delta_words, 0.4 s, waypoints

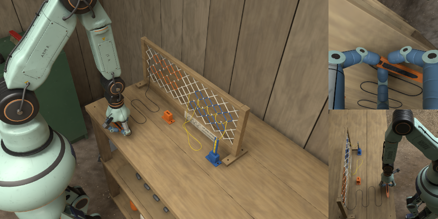R -192 900 851, 2 100 0, -60 1 80, 16, tips 0 -15 131, 15 8 132, -15 8 131. Base. Camera 1742, -1 68 74, 100 1 0

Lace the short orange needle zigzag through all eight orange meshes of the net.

R up 40 away 17 tipaway 1 cw 7 close 15t500502499i494498497m506497497 B500500500
